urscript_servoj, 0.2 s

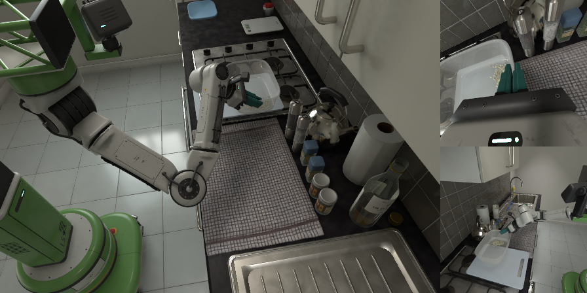R joints 39 58 -68 122 -157 94 63, 872 134 151, 79 6 -61, -6 -98 -18, 7. Torso joints 455. Camera 670 -588 796, 5 65 -76, 99 -15 -6
servoj([0.6737, 1.0041, -1.1866, 2.1309, -2.7410, 1.6407, 1.0988])
rq_move(237)
set_torso([0.455])

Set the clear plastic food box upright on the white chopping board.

servoj([0.5784, 1.0543, -1.2057, 1.9952, -2.7554, 1.5682, 1.1475])
rq_move(255)
set_torso([0.456])
